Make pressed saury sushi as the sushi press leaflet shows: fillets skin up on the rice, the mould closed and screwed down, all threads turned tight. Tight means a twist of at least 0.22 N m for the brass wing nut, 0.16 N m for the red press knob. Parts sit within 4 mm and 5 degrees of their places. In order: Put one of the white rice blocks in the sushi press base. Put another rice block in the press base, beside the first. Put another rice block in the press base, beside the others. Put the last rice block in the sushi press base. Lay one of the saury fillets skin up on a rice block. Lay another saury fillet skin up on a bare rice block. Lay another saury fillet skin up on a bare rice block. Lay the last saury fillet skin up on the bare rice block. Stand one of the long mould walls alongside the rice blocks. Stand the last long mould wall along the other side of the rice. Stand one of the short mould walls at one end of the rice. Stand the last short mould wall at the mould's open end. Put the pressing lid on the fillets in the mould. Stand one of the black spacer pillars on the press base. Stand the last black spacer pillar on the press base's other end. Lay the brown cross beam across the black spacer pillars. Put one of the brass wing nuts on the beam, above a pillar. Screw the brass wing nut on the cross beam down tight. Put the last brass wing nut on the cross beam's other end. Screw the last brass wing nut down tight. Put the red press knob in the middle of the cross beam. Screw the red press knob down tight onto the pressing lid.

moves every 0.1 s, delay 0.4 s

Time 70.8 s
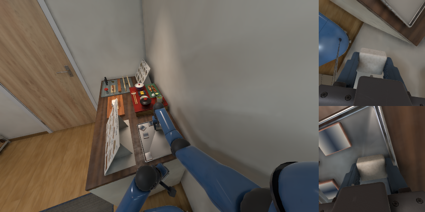C541 R498684389500600500599500515051e526627315 L505663297529591531568458560049e446660233 E491541

R500501499
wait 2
R500488499
R500474500
R501459505501499500500
R503450509502497500500
R505446515502496500500
R506445521503494500500
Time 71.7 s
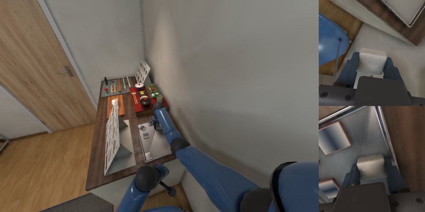C541 R498683388500600499599500515049e526627314 L505663297529591531568458560049e446660233 E491541

R507445525504493500500
R507447526504493500500
R508447525504493501500
R508446525504492501500
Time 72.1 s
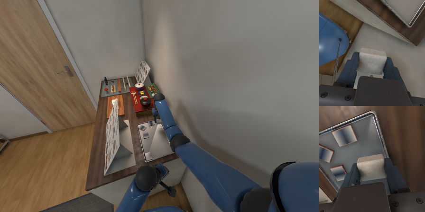C541 R499662393500600502598500518049e525622319 L505663297529591531568458560049e446660233 E491541

R507446525504492500500
R507446525504493500500
R507449524504493500500
R506454522504494500500
